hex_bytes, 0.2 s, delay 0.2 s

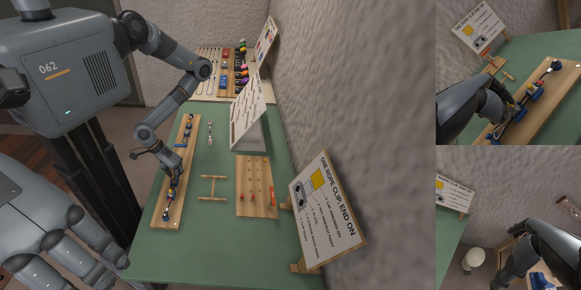R -164 262 106, 0 100 0, 88 0 -47, 96, tips 17 -13 122, 29 106 123, 6 107 125, -18 107 121. L -180 719 580, 0 100 0, -95 0 32, 3, tips 17 -37 123, 24 -57 124, 6 -56 125, -14 -43 56. Base. Camera 794, 1 68 73, 100 -2 0

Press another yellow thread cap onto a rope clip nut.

800800800800800800000800800800800800800800800800800800800801800820800800800FFF800800800800800800800800800800800800800800800
